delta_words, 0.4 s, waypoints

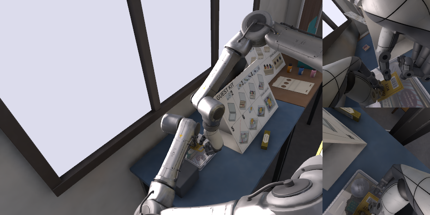R 89 713 642, -48 79 39, 54 61 -58, 11, tips 15 32 134, 16 70 135, 7 47 80, -11 44 71. L 40 726 680, 0 100 0, -57 0 -82, 0, tips 18 -45 132, 26 -53 135, 6 -48 132, -11 -45 62. Base. Camera 780, -9 59 80, 99 15 0

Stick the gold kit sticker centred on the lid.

R right 5 near 5 tipaway 0 open 1t500501500i500499500m500500500r500500500 L down 4 tipaway 0t501496498i501499500m500496502r500501502
